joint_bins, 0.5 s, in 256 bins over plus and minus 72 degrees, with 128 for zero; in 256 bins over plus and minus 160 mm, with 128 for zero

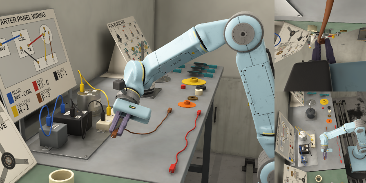R joints 0 13 0 110 39 78 26, 503 148 83, 11 79 -60, -97 -5 -24, 12. Torso joints 265. Base. Camera 160 1040 481, 28 -91 -29, -95 -30 0

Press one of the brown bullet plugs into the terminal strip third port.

135 115 122 120 121 99 94 0 128 128 128 128
